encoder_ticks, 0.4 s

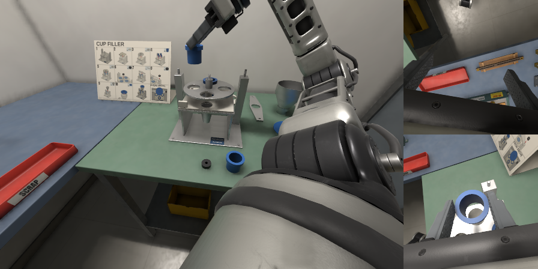R joints 134 90 -86 102 -71 89 -5, 395 -412 297, 67 32 -67, 43 -90 0, 50. L joints -14 143 63 94 -32 111 -127, 288 184 357, 0 0 -100, 0 100 0, 110. Torso joints 307. Base. Head -51 40. Camera 93 -66 340, 48 -60 -64, -78 -62 0
3570,3074,1068,3213,1238,3056,1989,50,1884,3671,2760,3119,1688,3305,604,110,307,0,0,2048,1463,2503

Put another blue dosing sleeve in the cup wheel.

3594,3164,941,3306,1224,2965,1943,40,1884,3671,2761,3119,1688,3306,604,110,307,0,0,2048,1464,2503
